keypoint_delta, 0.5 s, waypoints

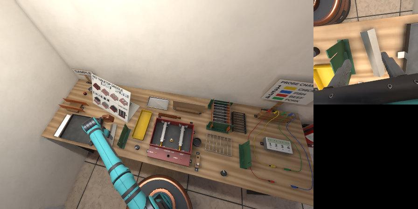R -437 971 319, 1 100 0, -99 1 12, 69. Base. Camera 1957, -6 86 52, 100 7 0

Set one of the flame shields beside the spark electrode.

R483589510498502507496499495 B500500500
